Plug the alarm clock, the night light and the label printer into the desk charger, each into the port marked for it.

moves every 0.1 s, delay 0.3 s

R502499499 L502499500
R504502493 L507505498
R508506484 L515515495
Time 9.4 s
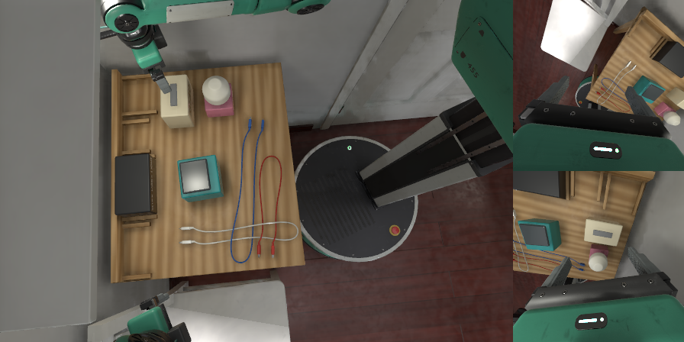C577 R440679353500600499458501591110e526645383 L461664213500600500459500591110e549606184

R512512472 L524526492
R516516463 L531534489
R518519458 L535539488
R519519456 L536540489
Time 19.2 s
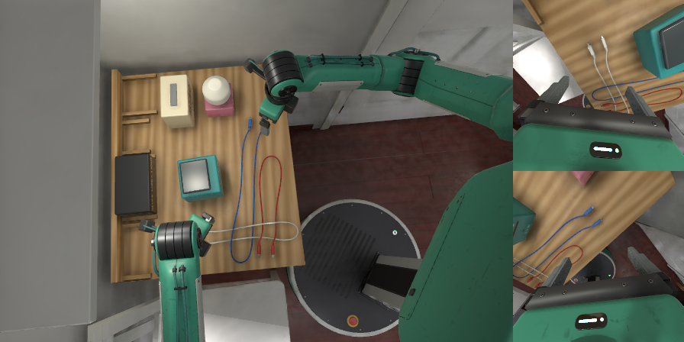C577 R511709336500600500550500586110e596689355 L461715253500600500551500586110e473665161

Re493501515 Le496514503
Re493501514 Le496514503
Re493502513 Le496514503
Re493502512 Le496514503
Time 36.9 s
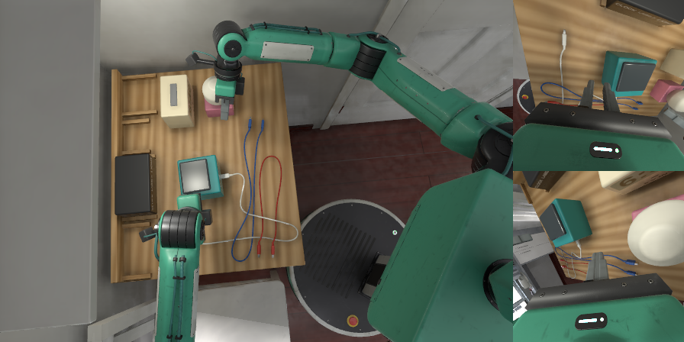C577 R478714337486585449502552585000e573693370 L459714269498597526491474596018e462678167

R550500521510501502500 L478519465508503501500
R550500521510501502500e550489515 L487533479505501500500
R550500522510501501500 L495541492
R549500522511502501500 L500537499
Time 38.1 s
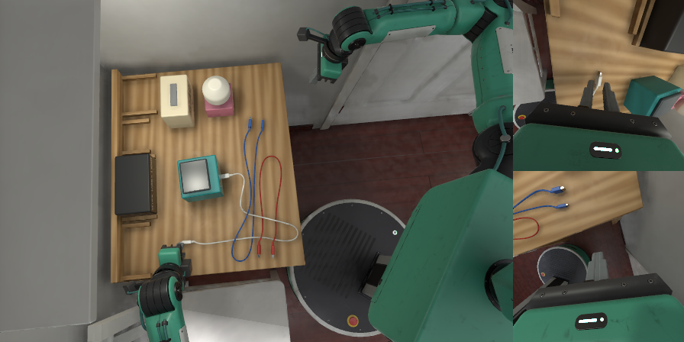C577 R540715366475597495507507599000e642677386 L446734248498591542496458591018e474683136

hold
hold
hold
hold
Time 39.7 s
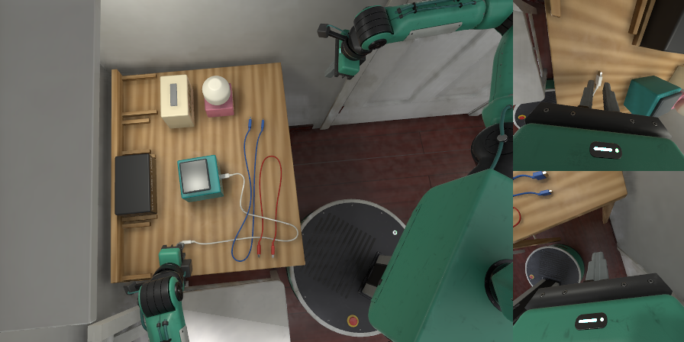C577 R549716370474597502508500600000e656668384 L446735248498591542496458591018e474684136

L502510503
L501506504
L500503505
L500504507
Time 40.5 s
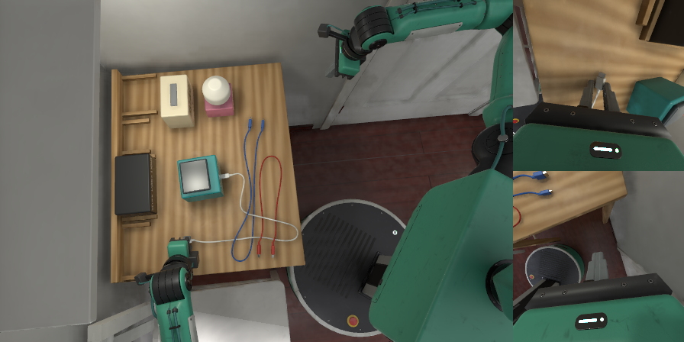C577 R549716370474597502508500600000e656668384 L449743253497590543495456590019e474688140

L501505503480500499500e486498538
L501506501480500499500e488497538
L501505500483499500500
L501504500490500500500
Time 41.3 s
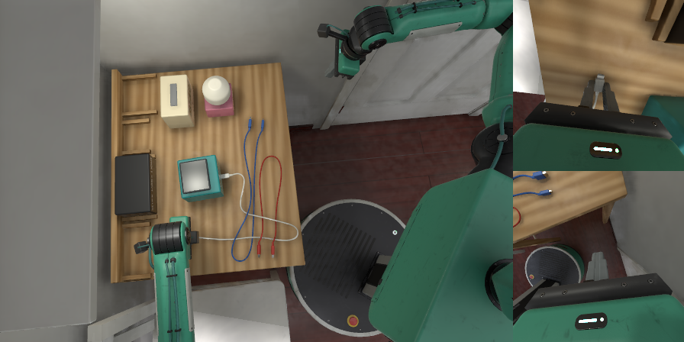C577 R549716370474597502508500600000e656668384 L448746255499600500494500600017e465686164

L500491500
L498482503
L487480512
L477485523500499500500
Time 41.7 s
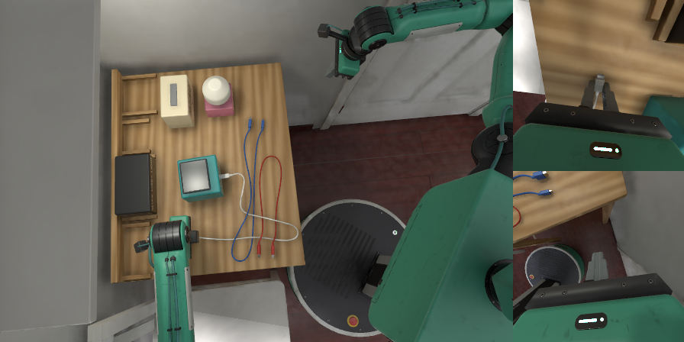C577 R549716370474597502508500600000e656668384 L448746255499600500494500600016e465686164

L472490533
L474492538500499500500
L481490541e497493547
L488487543e499491547
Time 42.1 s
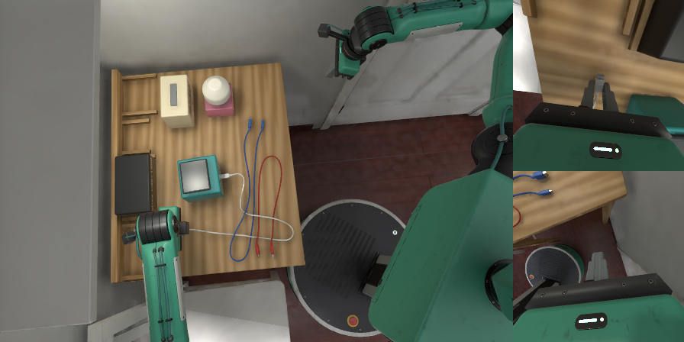C577 R549716370474597502508500600000e656668384 L441739262500600500493500600016e463684170

L493485544501499501500e501490548
L495487543
L496495535
L498504525
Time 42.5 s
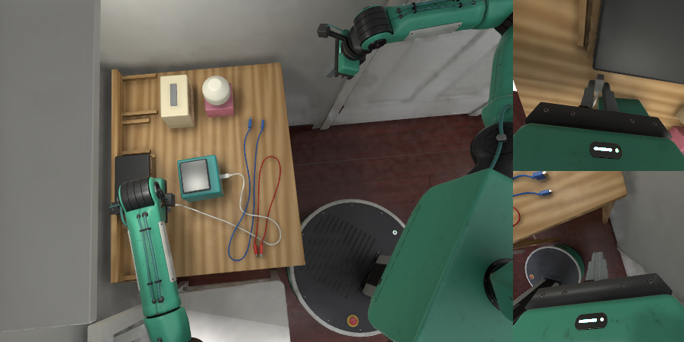C577 R549716370474597502508500600000e656668384 L434735280500600500493500600016e461681189

L499511512500499501500
L500515503
L500511499
hold
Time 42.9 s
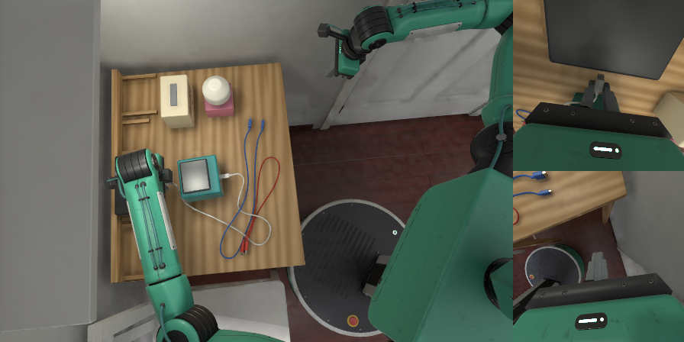C577 R549716370474597502508500600000e656668384 L432735294500600500492500600016e463679205

hold
hold
hold
hold
hold
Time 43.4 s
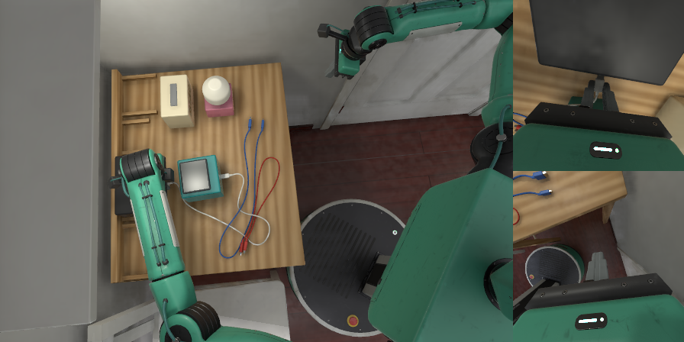C577 R549716370474597502508500600000e656668384 L432738295499600500491500600016e464681207

L500499498
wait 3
L498499500
L495499500
L494499500
L494499499
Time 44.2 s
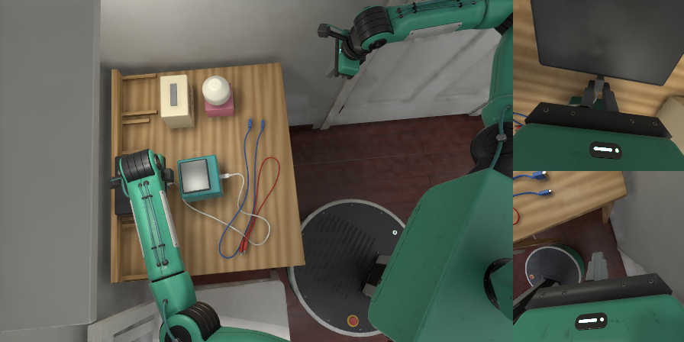C577 R549716370474597502508500600000e656668384 L432738294499600500491500600016e464681207

L494499498
L495499498
L494498498
L493498498
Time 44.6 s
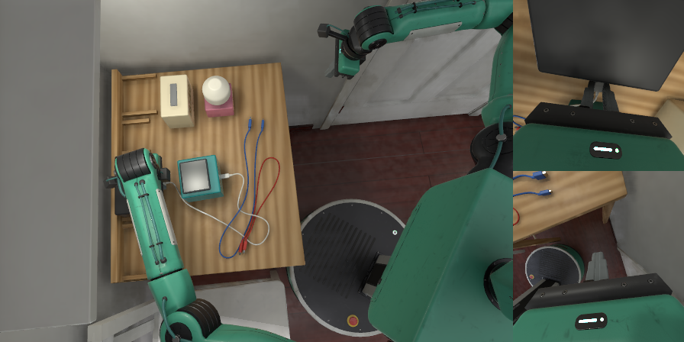C577 R549716370474597502508500600000e656668384 L429739295500600500491500600016e464681208

L492498498
L491498498
hold
hold
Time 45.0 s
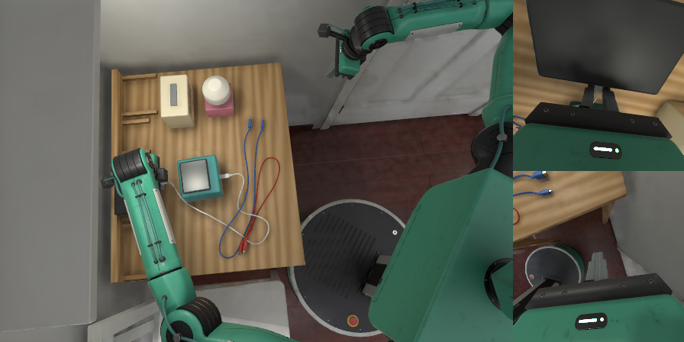C577 R549716370474597502508500600000e656668384 L428739295500600500491500600016e465681209

hold
L499498498
L502498498
hold
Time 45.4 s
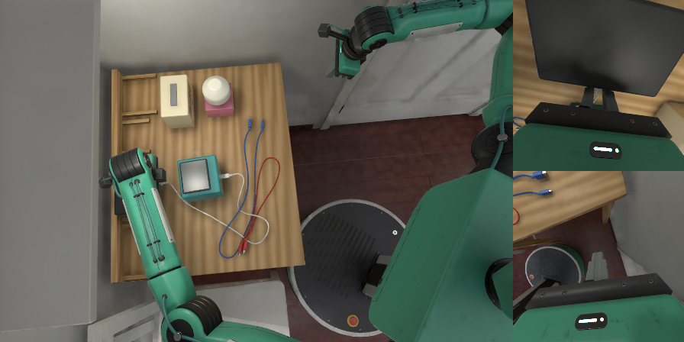C577 R549716370474597502508500600000e656668384 L427739295501600500492500600016e465680210

L502498498
L502498498500500500500
hold
hold
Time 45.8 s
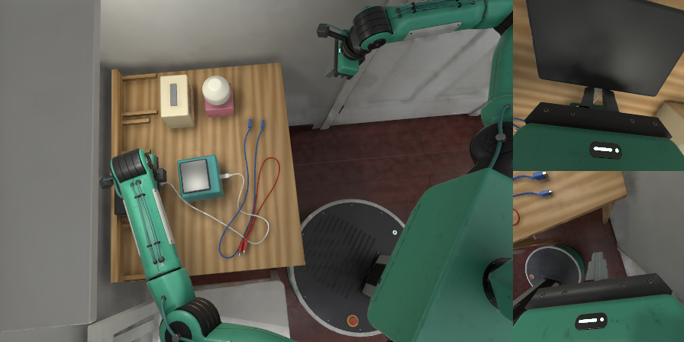C577 R549716370474597502508500600000e656668384 L427739295499600500491500600016e465680209

hold
L501499499
hold
hold
hold
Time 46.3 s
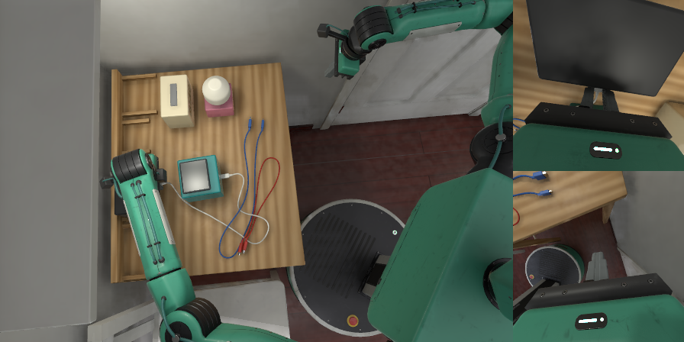C577 R549716370474597502508500600000e656668384 L427739295499600500491500600016e465681209

L501499499500500500515
L501499499500500500509
hold
hold
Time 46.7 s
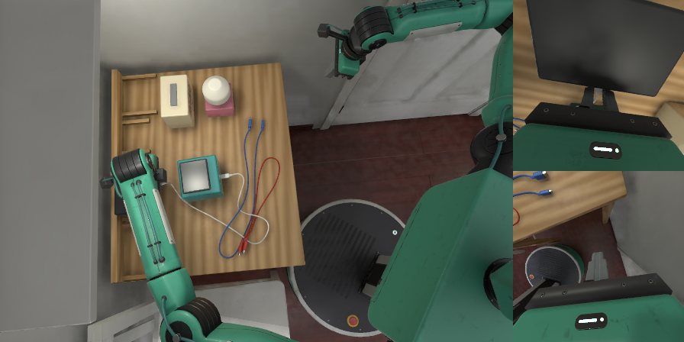C577 R549716370474597502508500600000e656668384 L427739295499600500491500600016e465680209

hold
hold
L505486498
L509472498
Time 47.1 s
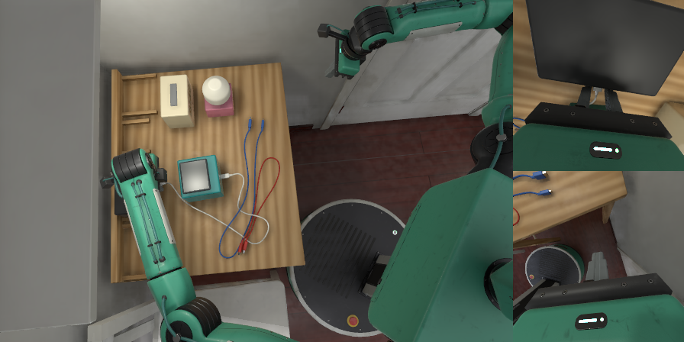C577 R549716370474597502508500600000e656668384 L427739295499600500491500600025e465681209

L507458499500501500500
L507452501500503500494
L516455508498510501500
L526466516496518503500e502480517
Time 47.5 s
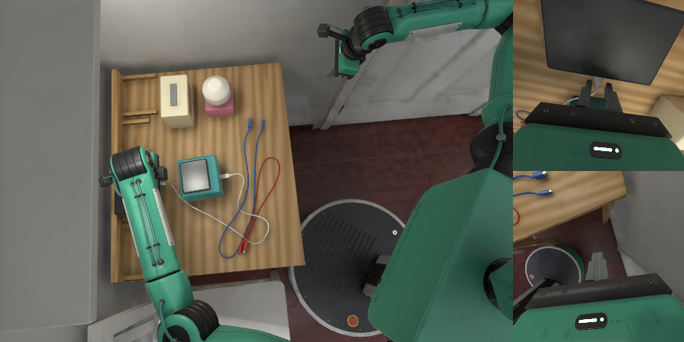C577 R549716370474597502508500600000e656668384 L429731294499600500492500600025e464679208

L536482523494524505500e505483525
L541493526494528506500
L543499528494529506500
L543499528494529506500
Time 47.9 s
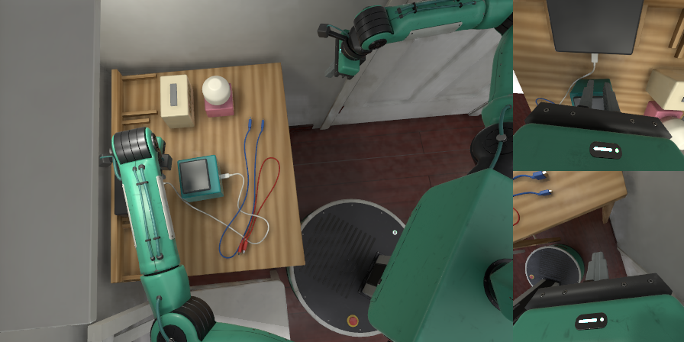C577 R549716370474597502508500600000e656668384 L437715300495600497510503599019e463670211

L543499529494529506500
L543499529494529506500
L543499530494529506500e518492535
L543499529494529506500e519490534
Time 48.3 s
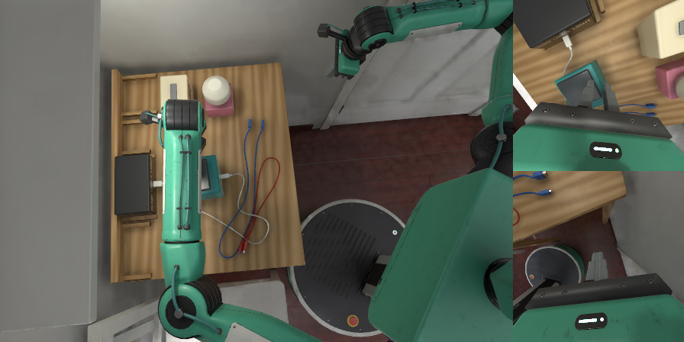C577 R549716370474597502508500600000e656668384 L455714312484598492550515585019e467667222

L543498529494529506500
L543498530494529506500
L543498531494529506500
L542500530494528506500
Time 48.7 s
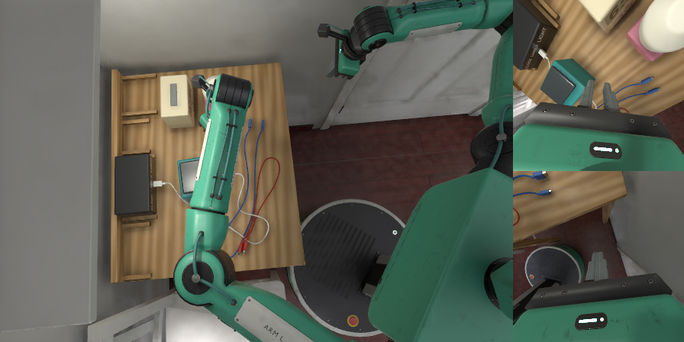C577 R549716370474597502508500600000e656668384 L473714326472596492579528555019e474664236

L540508528495527506500e527495530
L534518524496524505500
L521532514497515503500
L508541505499507501500
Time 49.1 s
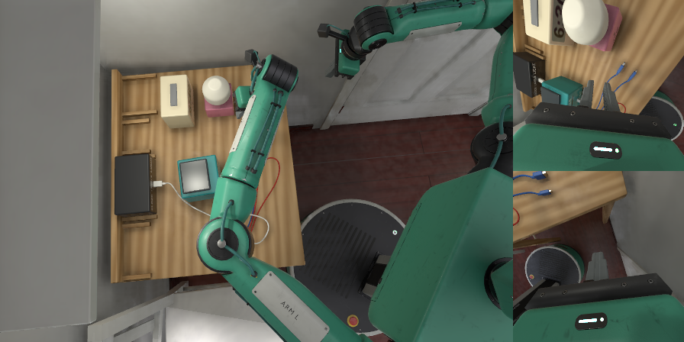C577 R549716370474597502508500600000e656668384 L491715340461592498591539514019e484661250

L501537500
L500525499
L501512499
L500503499
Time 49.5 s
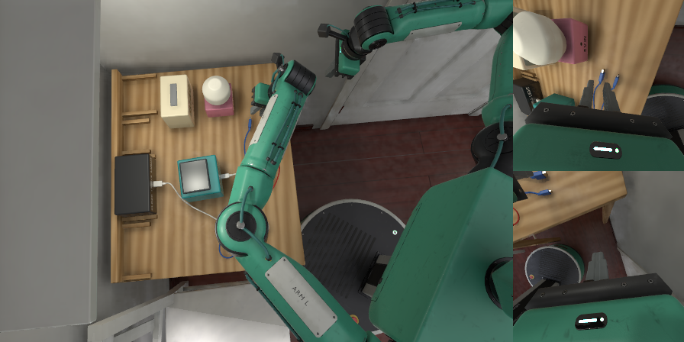C577 R549716370474597502508500600000e655668384 L498729345457590502590543495019e491666257

hold
hold
hold
hold
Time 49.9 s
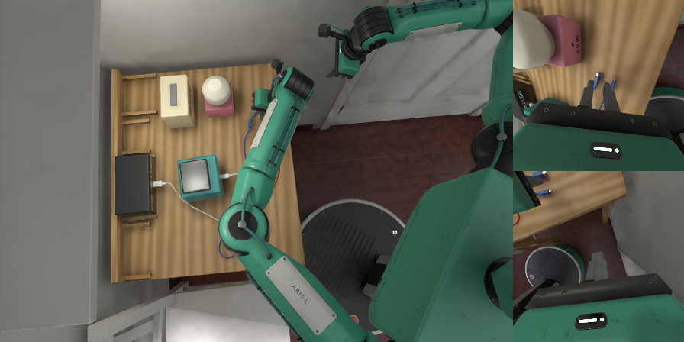C577 R549716370474597502508500600000e656668384 L498734345458591503590543495019e492670257

L498506494500501500500
L496513491500502501500
L495516489500503500500
L496514491
L494512494500501500500e498504497
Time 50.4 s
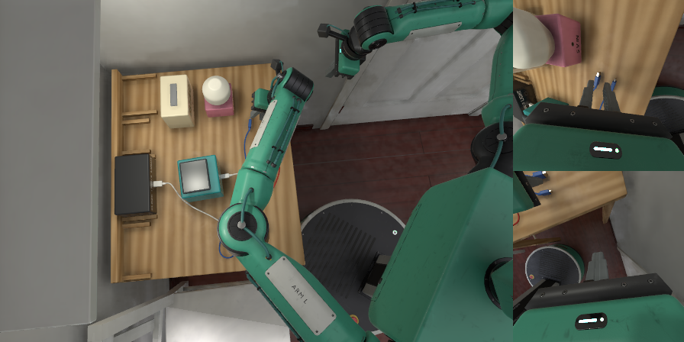C577 R549716370474597502508500600000e656668384 L498735345458591503590542495019e491670256

L495510498
L494505500
L494502500
L493502500
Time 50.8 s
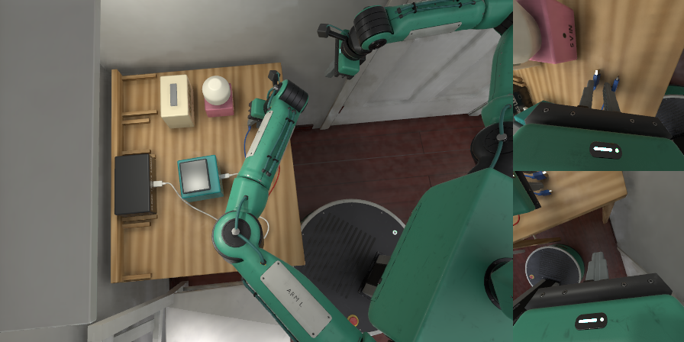C577 R549716370474597502508500600000e656668384 L496742341458591504590543492019e489673253

L493503500500500498500
L494503499500500492500
L495503499499500485496
L496503499498500481500
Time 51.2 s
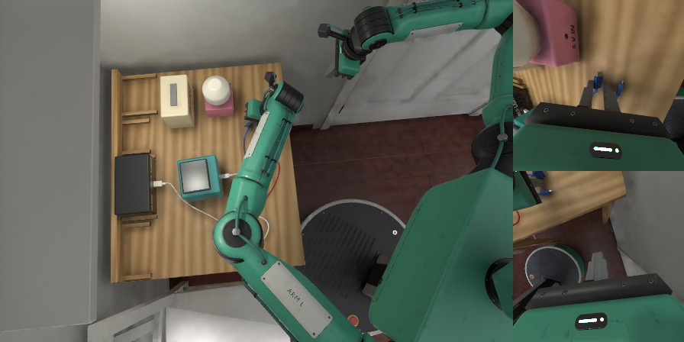C577 R549716370474597502508500600000e656668384 L493743342457590504590543492019e489674253

L498505499498500480500
L500506499499500480500
L500504499499500482500
L500503499499500489500
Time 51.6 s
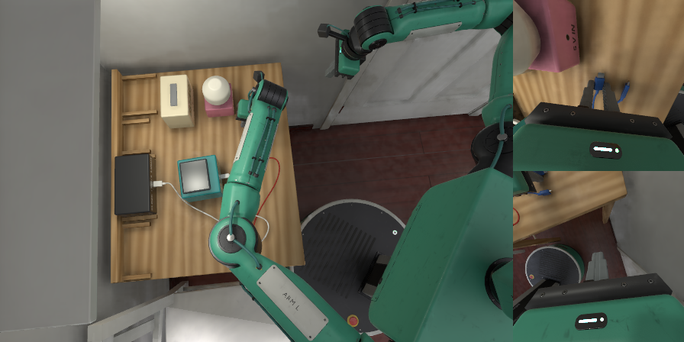C577 R549716370474597502508500600000e656668384 L491745342474597502596526491018e487676251

L500502499500500496500
hold
hold
L500501499500500501492
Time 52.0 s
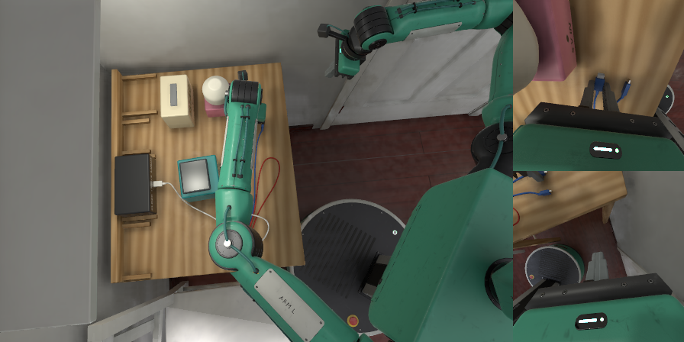C577 R549716370474597502508500600000e656668384 L491746342499600500600501491017e487680249

L500501499500500500492
L500501499500500500492
hold
hold
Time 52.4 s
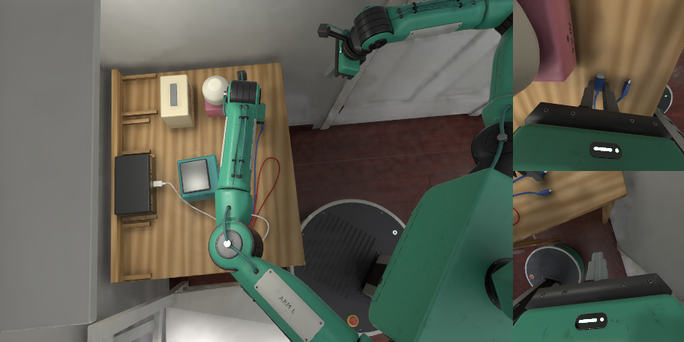C577 R549716370474597502508500600000e656668384 L491746342500600501600500491016e487680249

hold
L503490493
L506477487500498501500e488489492
L505461483500493500500e483481488
L503453479500488500500
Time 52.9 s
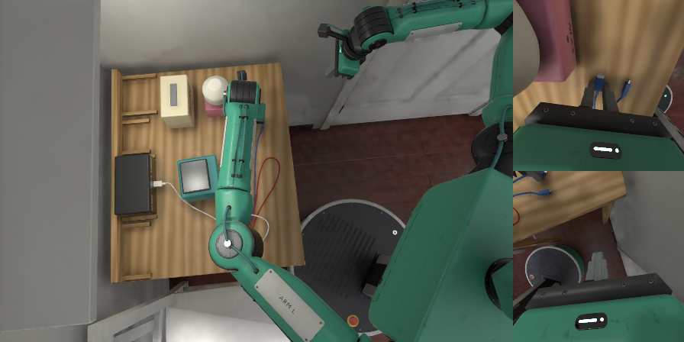C577 R549716370474597502508500600000e656668384 L491746342500600501600500491016e487680249

L502450476500485500500
L501452472499482499500
L501461464499480499500
L500471455500479500500e478492467
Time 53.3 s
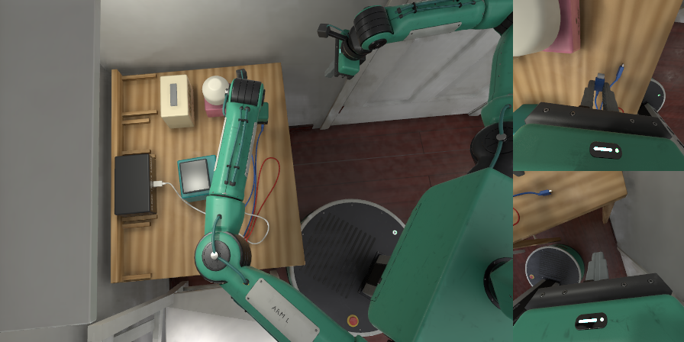C577 R549716370474597502508500600000e656668384 L492732336499600501600501500016e480674243

L499484448500480500500e477498459
L497493445500481499500e479503456
L493499444499481499500
L488500445499481499500
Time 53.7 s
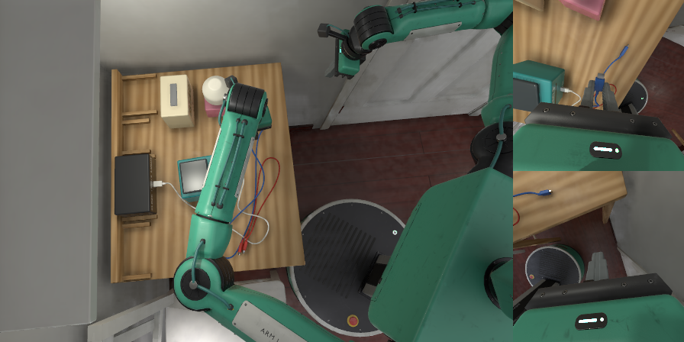C577 R549716370474597502508501600000e656668384 L493716322499600501596501528016e471669231

L482500448499481499500
L476499450500481500500
L471500452500481500500
L468500455500482500500e494498451
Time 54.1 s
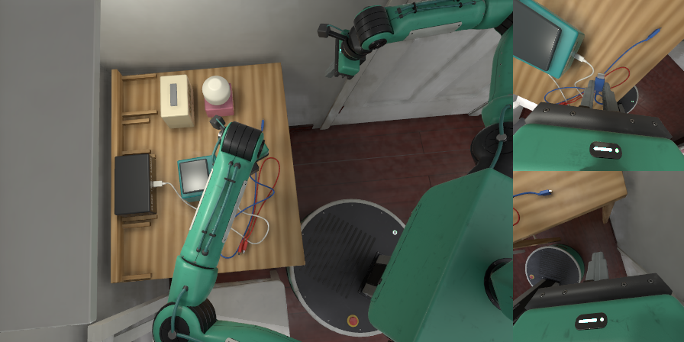C577 R549716370474597502508500600000e656668384 L490715299499600501585500553016e463671210

L463499461499481500500
L458498468499480500500
L452499478500480499500
L448499487500481500500
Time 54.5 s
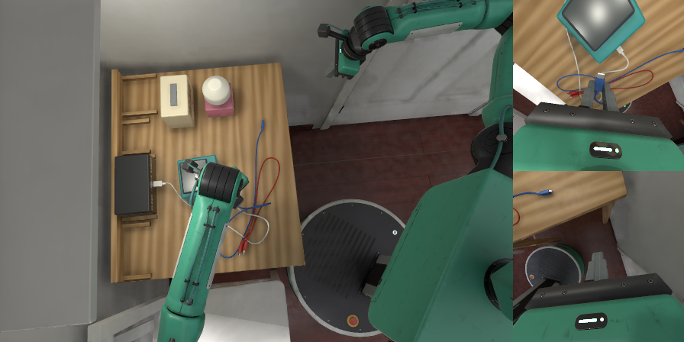C577 R549716370474597502508500600000e656668384 L478715279499600501567500574016e459672188

L446499495500482500500
L447499502500482501500
L454500515501481501500e499496520
L463504526501481501500e499496533
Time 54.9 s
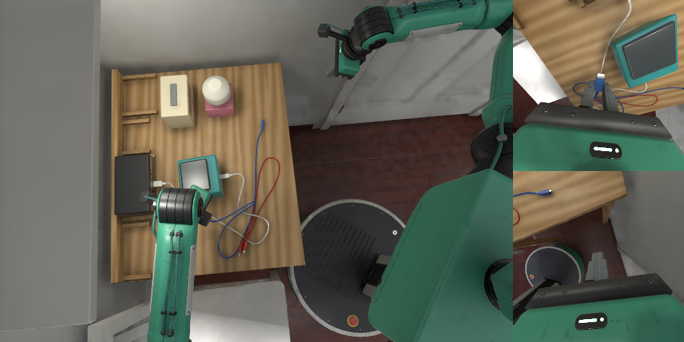C577 R549716370474597502508500600000e656668384 L458714269500600500543500590016e459671177

L475521527500481501500
L487539520500481501500
L494544513501484501500
L497539508501489501500
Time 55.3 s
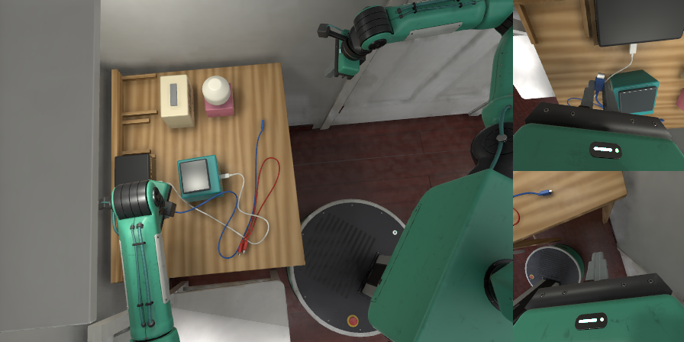C577 R549716370474597502508500600000e656668384 L438715274500600500516500599016e459669184

L499531507
L500523507500498500500
L501512504
hold
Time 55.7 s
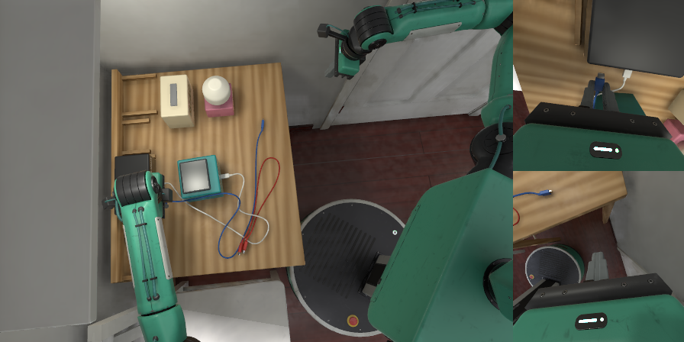C577 R549716370474597502508500600000e656668384 L434732281500600500493500600016e461677191

L501499499501500501500
hold
hold
hold
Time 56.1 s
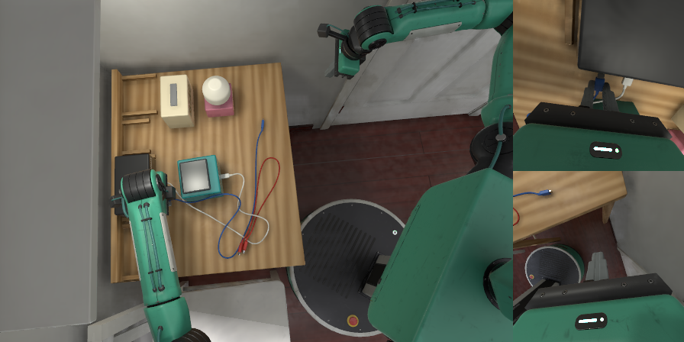C577 R549716370474597502508500600000e656668384 L434738283500600500491500600016e462680194

L497499496
L493499494
L492499494
L494499497
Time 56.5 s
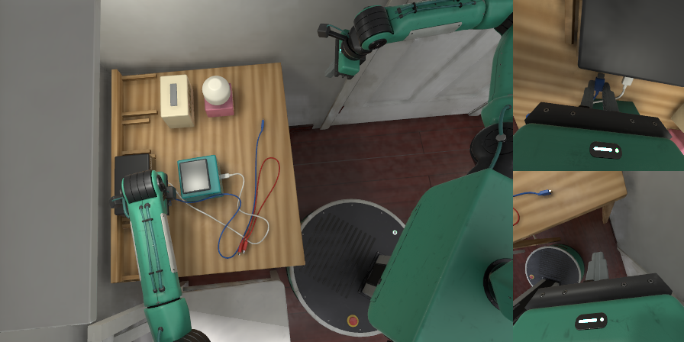C577 R549716370474597502508500600000e656668384 L434738283499600500491499600016e461680194

L495499499
L495499499
L494498498
L493498498
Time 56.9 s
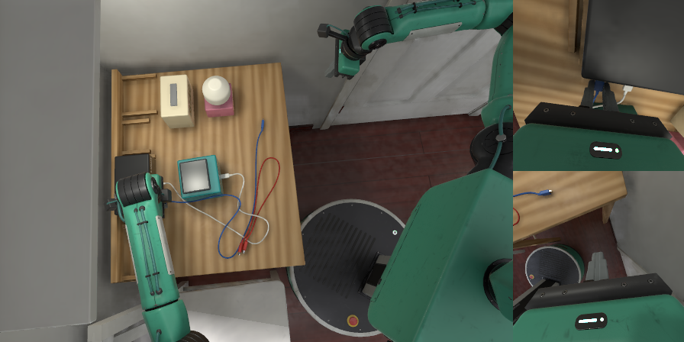C577 R549716370474597502508500600000e656668384 L431739281499600500491499600016e461680193

L491498499
L491498499
L493498499
hold
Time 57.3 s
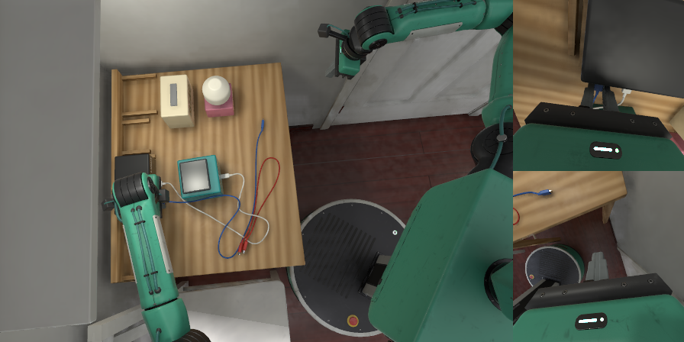C577 R549716370474597502508500600000e656668384 L429739281501600500491500600016e461680194

hold
L498498499
L501498499e499496500
L502498499
hold
L502498499
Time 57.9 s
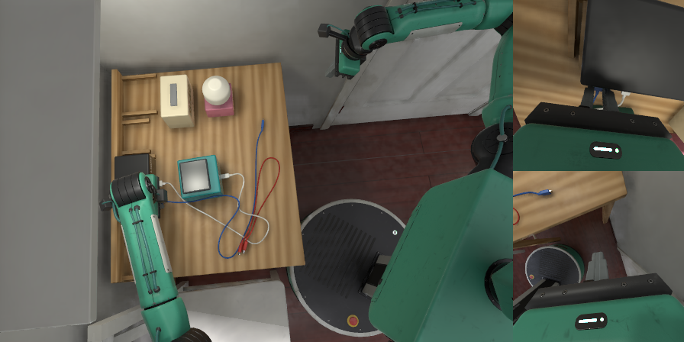C577 R549716370474597502508500600000e656668384 L428739281500600500491500600016e462680194

hold
hold
hold
L501499499
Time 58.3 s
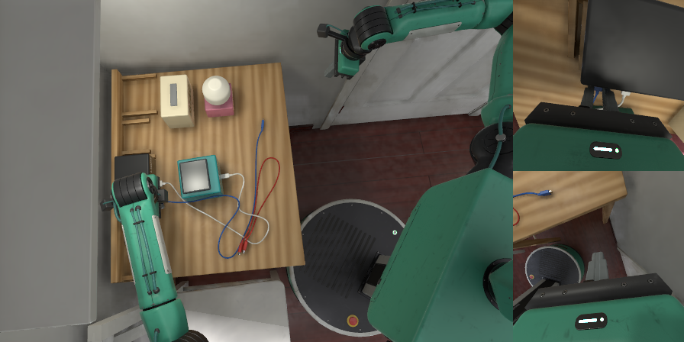C577 R549716370474597502508500600000e656668384 L428739281499600500491499600016e461679193

hold
hold
hold
L501499499
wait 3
L501499499500500500514
L501499499500500500509
hold
hold
